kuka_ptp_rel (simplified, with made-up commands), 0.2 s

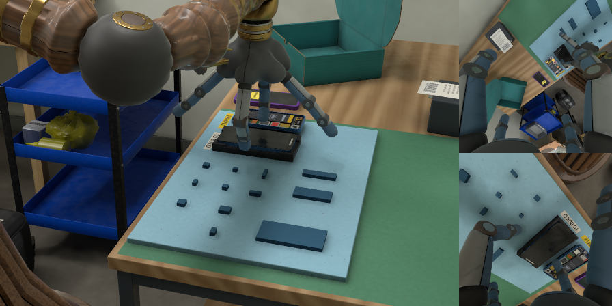R joints 16 75 -90 101 75 -92 -2, 594 89 70, 0 1 -100, 7 100 1, 107, tips 0 -52 179, 145 0 159, -2 75 183, -146 0 157. L joints -38 110 78 81 -109 -104 42, 740 285 449, 0 0 -100, 0 -100 0, 195, tips 0 110 179, 110 0 179, 0 -110 179, -110 0 179. Torso joints 337. Camera 793 -1041 629, -18 86 -47, 98 21 1

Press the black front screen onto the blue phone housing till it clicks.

R: PTP_REL {A1 2.17, A2 2.22, A3 1.32, A4 3.15, A5 2.62, A6 -1.49, A7 0.72}
R: GRIP(104.0)
R: SET_thumb({thumb_x 0.0, thumb_y -2.4, thumb_z 0.0})
R: SET_middle({middle_x 1.4, middle_y -13.7, middle_z -2.4})
L: PTP_REL {A1 0.04, A2 0.03, A3 0.00, A4 -0.07, A5 -0.01, A6 -0.03, A7 0.02}
